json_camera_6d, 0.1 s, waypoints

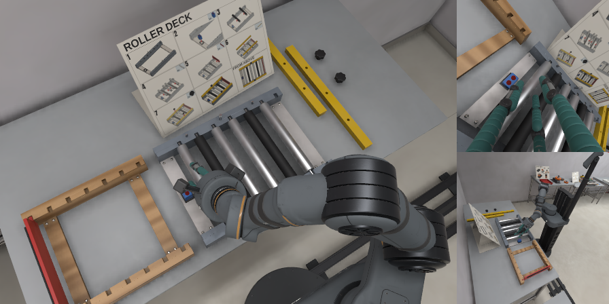R -78 61 891, -36 -20 91, -37 -87 -33, 42. Base. Camera 1783, 5 -39 -92
{"arm": {"position": [-0.078, 0.061, 0.891], "rotation": [-0.856, 0.458, -0.241, -0.370, -0.867, -0.334], "gripper": 0.042}, "base": [0.000, 0.000, 0.000]}

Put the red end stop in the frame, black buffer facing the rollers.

{"arm": {"position": [-0.132, 0.082, 0.854], "rotation": [-0.857, 0.458, -0.237, -0.371, -0.867, -0.333], "gripper": 0.028}, "base": [0.000, -0.001, 0.000]}
